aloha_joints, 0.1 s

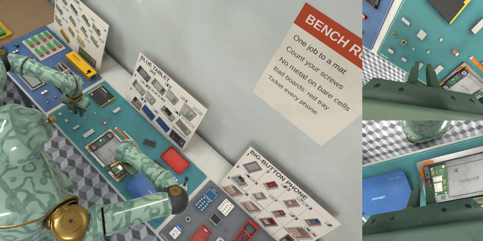R joints 95 33 -111 119 100 -85 113, 388 -118 39, 0 0 -100, 1 100 0, 13. L joints 82 57 -86 122 109 -104 -58, 407 241 80, -1 0 -100, 42 -91 0, 19. Torso joints 295. Base. Camera 57 -499 1282, 48 27 -84, 68 -72 15
[1.427, 1.001, -1.504, 2.134, 1.907, -1.813, -1.009, 0.17, 1.666, 0.578, -1.933, 2.070, 1.753, -1.482, 1.981, 0.12, 0.295, 0.000, 0.000, 0.000]

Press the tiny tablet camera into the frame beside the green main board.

[1.356, 1.111, -1.460, 2.105, 1.866, -1.766, -1.359, 0.17, 1.713, 0.698, -1.929, 2.127, 1.795, -1.501, 1.884, 0.12, 0.295, 0.000, 0.000, 0.000]
